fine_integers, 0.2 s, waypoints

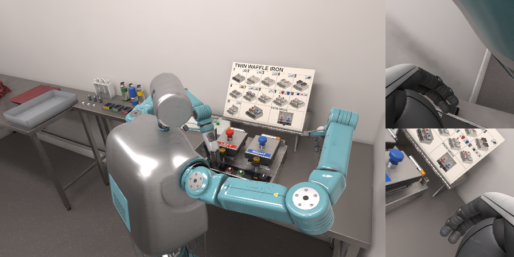R 494 -343 290, 0 0 -100, 77 64 0, 34, tips 15 22 125, 23 71 126, 6 71 125. L 293 27 125, 0 0 -100, 17 99 0, 40, tips 15 -19 124, 24 -74 126, 7 -75 126. Base. Camera -252 -741 909, 43 72 -54, 82 -56 -9
49363,-34319,28992,13255,28443,-1,3433,1539,2182,12454,2347,7100,12598,640,7130,12543,29311,2708,12541,2658,31302,56,4025,1505,-1921,12431,2406,-7420,12556,675,-7472,12563,0,0,0

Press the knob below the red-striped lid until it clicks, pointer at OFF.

49349,-34321,29077,13255,28443,3,3444,1552,2170,12454,2343,7097,12600,643,7122,12544,29266,2757,12511,2538,31313,39,4019,1523,-1874,12432,2402,-7427,12553,671,-7480,12559,-43,-26,-4
